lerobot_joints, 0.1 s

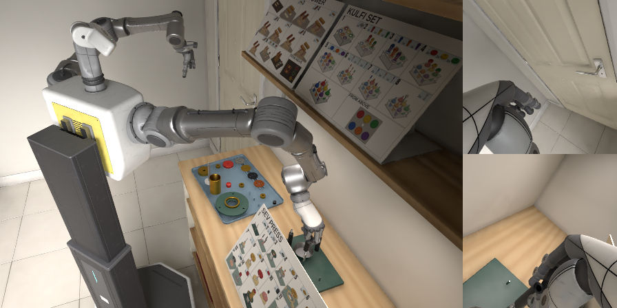R joints 26 113 -80 101 -109 58 -42, 210 -729 199, 0 0 -100, -54 -84 0, 8, tips 16 36 134, 26 61 136, 6 60 135, -11 47 60. L joints 97 47 -71 91 -112 93 -97, 661 82 488, 0 0 -100, -94 -35 0, 104, tips 9 10 133, 25 -112 135, 6 -113 135, -11 -113 131. Torso joints 924. Base. Camera -555 -843 1083, 70 40 -59, 49 -87 1
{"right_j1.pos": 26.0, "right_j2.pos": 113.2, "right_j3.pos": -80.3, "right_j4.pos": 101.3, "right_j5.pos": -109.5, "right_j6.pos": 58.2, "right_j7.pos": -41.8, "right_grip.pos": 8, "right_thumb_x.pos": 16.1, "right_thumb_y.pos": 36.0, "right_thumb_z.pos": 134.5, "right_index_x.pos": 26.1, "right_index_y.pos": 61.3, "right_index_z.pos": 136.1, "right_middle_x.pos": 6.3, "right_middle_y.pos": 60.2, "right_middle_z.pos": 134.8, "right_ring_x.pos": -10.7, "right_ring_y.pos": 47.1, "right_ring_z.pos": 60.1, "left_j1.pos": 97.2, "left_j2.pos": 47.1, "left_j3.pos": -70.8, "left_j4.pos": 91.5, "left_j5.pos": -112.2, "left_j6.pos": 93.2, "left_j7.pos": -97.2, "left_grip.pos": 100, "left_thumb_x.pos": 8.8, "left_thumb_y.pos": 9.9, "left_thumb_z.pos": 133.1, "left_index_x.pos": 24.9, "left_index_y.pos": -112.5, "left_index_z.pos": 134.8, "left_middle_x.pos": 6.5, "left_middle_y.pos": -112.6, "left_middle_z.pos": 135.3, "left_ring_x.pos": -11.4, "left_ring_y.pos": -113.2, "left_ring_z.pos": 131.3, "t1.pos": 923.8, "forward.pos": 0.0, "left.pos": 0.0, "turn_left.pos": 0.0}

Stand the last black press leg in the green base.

{"right_j1.pos": 25.8, "right_j2.pos": 112.4, "right_j3.pos": -80.1, "right_j4.pos": 102.7, "right_j5.pos": -113.4, "right_j6.pos": 59.1, "right_j7.pos": -36.9, "right_grip.pos": 0, "right_thumb_x.pos": 16.1, "right_thumb_y.pos": 50.1, "right_thumb_z.pos": 129.4, "right_index_x.pos": 23.6, "right_index_y.pos": 50.3, "right_index_z.pos": 131.7, "right_middle_x.pos": 6.3, "right_middle_y.pos": 58.2, "right_middle_z.pos": 133.8, "right_ring_x.pos": -10.7, "right_ring_y.pos": 47.1, "right_ring_z.pos": 60.2, "left_j1.pos": 97.2, "left_j2.pos": 47.1, "left_j3.pos": -70.8, "left_j4.pos": 91.4, "left_j5.pos": -112.2, "left_j6.pos": 93.2, "left_j7.pos": -97.2, "left_grip.pos": 100, "left_thumb_x.pos": 8.8, "left_thumb_y.pos": 9.9, "left_thumb_z.pos": 133.1, "left_index_x.pos": 24.9, "left_index_y.pos": -112.5, "left_index_z.pos": 134.8, "left_middle_x.pos": 6.5, "left_middle_y.pos": -112.6, "left_middle_z.pos": 135.3, "left_ring_x.pos": -11.4, "left_ring_y.pos": -113.2, "left_ring_z.pos": 131.3, "t1.pos": 923.8, "forward.pos": 0.0, "left.pos": 0.0, "turn_left.pos": 0.0}
